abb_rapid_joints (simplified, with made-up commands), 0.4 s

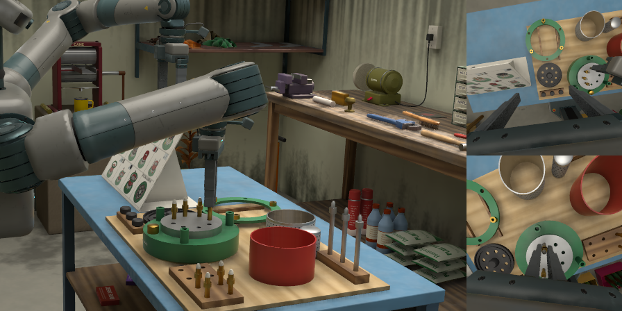R joints 109 15 -104 100 -74 79 -69, 561 3 130, 0 0 -100, -50 -87 0, 15. L joints 131 44 -107 101 -60 97 -125, 546 261 325, 0 0 -100, 0 -100 0, 128. Torso joints 625. Base. Camera -115 -1632 646, 40 89 -22, 92 -40 4
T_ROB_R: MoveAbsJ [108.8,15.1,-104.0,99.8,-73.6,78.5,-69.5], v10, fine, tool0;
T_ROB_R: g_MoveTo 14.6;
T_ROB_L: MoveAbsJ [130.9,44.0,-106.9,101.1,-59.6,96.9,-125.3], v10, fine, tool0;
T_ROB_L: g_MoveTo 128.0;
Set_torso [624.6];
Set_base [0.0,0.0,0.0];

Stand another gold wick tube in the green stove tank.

T_ROB_R: MoveAbsJ [107.9,15.0,-104.5,100.0,-74.5,77.9,-69.1], v30, fine, tool0;
T_ROB_R: g_MoveTo 8.5;
Set_base [0.0,-0.1,0.0];
